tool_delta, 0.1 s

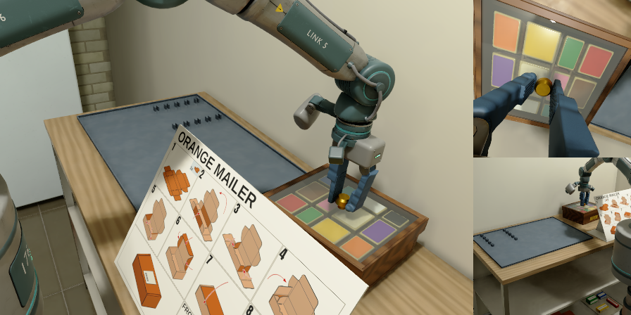R 222 454 620, 0 100 0, -64 0 77, 29. Base. Camera 565, 2 51 86, 100 -4 0

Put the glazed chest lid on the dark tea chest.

R501500502500500500471 B500500500
